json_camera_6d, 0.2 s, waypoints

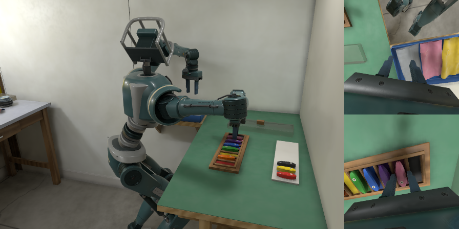R 314 108 1422, 3 93 36, 36 -35 87, 30. L 114 -133 1637, 3 94 35, -76 -21 62, 45. Base. Camera 658, -3 -93 -36
{"right": {"position": [0.314, 0.108, 1.422], "rotation": [-0.934, -0.104, 0.342, 0.356, -0.347, 0.868], "gripper": 0.030}, "left": {"position": [0.114, -0.133, 1.637], "rotation": [-0.655, 0.282, -0.701, -0.755, -0.213, 0.620], "gripper": 0.045}, "base": [0.000, 0.000, 0.000]}

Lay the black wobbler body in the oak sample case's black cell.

{"right": {"position": [0.314, 0.108, 1.422], "rotation": [-0.934, -0.104, 0.342, 0.356, -0.347, 0.867], "gripper": 0.037}, "left": {"position": [0.114, -0.133, 1.637], "rotation": [-0.655, 0.282, -0.701, -0.755, -0.213, 0.620], "gripper": 0.045}, "base": [0.000, 0.000, 0.000]}
